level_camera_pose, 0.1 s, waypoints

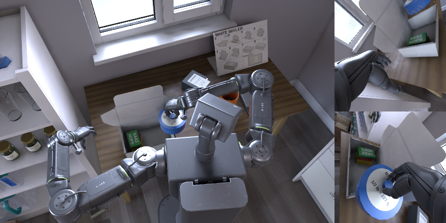R -11 1062 715, 1 100 0, -89 1 45, 21, tips 13 22 104, 17 56 105, 3 56 106, -10 49 102, -23 51 91. L -408 1096 605, 4 100 8, -47 9 -88, 70, tips 13 2 105, 18 -80 106, 3 -81 105, -11 -81 102, -23 -81 90. Base. Camera 1261, -3 82 57, 100 3 0
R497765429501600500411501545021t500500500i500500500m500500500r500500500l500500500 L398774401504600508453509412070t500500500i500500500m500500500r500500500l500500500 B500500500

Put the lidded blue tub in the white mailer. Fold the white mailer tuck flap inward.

R475770426500600500408500538007t502520494i500487496m501492497
